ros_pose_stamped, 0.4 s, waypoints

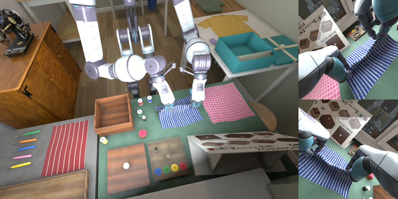R 557 94 81, 0 0 -100, 99 12 0, 0, tips 22 49 152, 25 66 153, 9 55 78. L 552 260 38, 0 0 -100, -99 17 0, 0, tips 23 -50 151, 25 -69 153, 9 -56 78. Base. Camera 939 -33 745, -56 5 -83, 18 98 -7
right_pose: {position: {x: 0.5569, y: 0.0935, z: 0.0809}, orientation: {x: 0.663, y: 0.748, z: 0.002, w: 0.001}}
right_gripper: {position: 0.0000}
right_thumb: {thumb_x: 0.0219, thumb_y: 0.0490, thumb_z: 0.1520}
right_index: {index_x: 0.0251, index_y: 0.0661, index_z: 0.1530}
right_middle: {middle_x: 0.0091, middle_y: 0.0555, middle_z: 0.0782}
left_pose: {position: {x: 0.5522, y: 0.2597, z: 0.0378}, orientation: {x: -0.644, y: 0.765, z: 0.002, w: 0.001}}
left_gripper: {position: 0.0000}
left_thumb: {thumb_x: 0.0230, thumb_y: -0.0496, thumb_z: 0.1511}
left_index: {index_x: 0.0254, index_y: -0.0692, index_z: 0.1527}
left_middle: {middle_x: 0.0090, middle_y: -0.0560, middle_z: 0.0784}
base: {forward: 0.0000, left: 0.0000, turn_left: 0.000}

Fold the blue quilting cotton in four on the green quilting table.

right_pose: {position: {x: 0.5601, y: 0.0997, z: 0.0993}, orientation: {x: 0.696, y: 0.718, z: 0.003, w: 0.000}}
right_thumb: {thumb_x: 0.0248, thumb_y: 0.0711, thumb_z: 0.1430}
right_index: {index_x: 0.0280, index_y: 0.0477, index_z: 0.1449}
right_middle: {middle_x: 0.0091, middle_y: 0.0552, middle_z: 0.0784}
left_pose: {position: {x: 0.5618, y: 0.2798, z: 0.0988}, orientation: {x: -0.677, y: 0.736, z: 0.003, w: -0.001}}
left_thumb: {thumb_x: 0.0240, thumb_y: -0.0667, thumb_z: 0.1447}
left_index: {index_x: 0.0284, index_y: -0.0508, index_z: 0.1454}
base: {forward: 0.0002, left: -0.0001, turn_left: 0.000}
